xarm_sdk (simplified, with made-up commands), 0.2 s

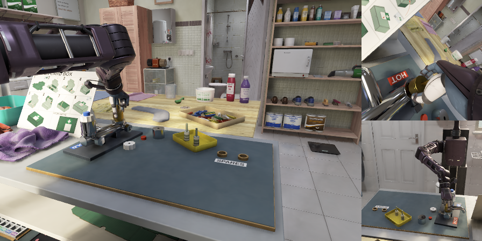R 649 -37 911, -1 0 -100, 96 28 -1, 36, tips 12 15 105, 21 63 106, 5 64 105, -9 34 49, -18 34 44. Base. Camera -88 -573 1155, 90 32 -30, 34 -94 -1
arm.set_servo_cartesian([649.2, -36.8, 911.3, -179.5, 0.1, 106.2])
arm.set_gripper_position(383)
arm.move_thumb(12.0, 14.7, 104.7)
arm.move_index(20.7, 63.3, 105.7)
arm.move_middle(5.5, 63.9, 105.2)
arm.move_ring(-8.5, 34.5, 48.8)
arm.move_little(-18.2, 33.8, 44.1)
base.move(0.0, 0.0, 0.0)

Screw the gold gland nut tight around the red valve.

arm.set_servo_cartesian([649.1, -36.7, 911.6, -180.0, 0.0, 78.7])
arm.set_gripper_position(226)
arm.move_thumb(13.1, 18.6, 104.5)
arm.move_index(20.0, 58.8, 105.4)
arm.move_middle(5.4, 61.1, 104.8)
arm.move_ring(-8.5, 35.3, 49.9)
arm.move_little(-18.2, 33.7, 45.0)
base.move(-0.1, -0.1, 0.0)
